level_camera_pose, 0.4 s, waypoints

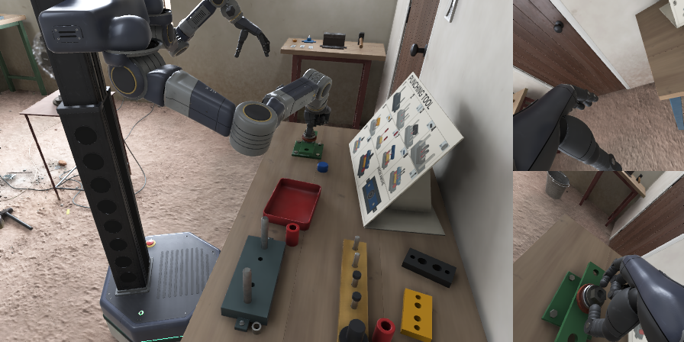R 182 536 1031, 0 100 0, 29 0 96, 18, tips 18 24 106, 17 70 107, 7 44 69, -10 41 60, -21 39 55. L -16 373 1381, 0 100 0, -99 0 -16, 96, tips 15 12 123, 21 -106 124, 4 -106 125, -13 -107 122, -28 -104 102. Base. Camera 1425, 0 55 83, 100 0 0
R545634508500600500529500596018t500500500i500500500m500500500r500500500l500500500 L496593595500600500401500484096t500500500i500500500m500500500r500500500l500500500 B500500500

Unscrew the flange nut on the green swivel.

R545634508500600500580500560017t500500501i500499500m500499505r500501504l500500504
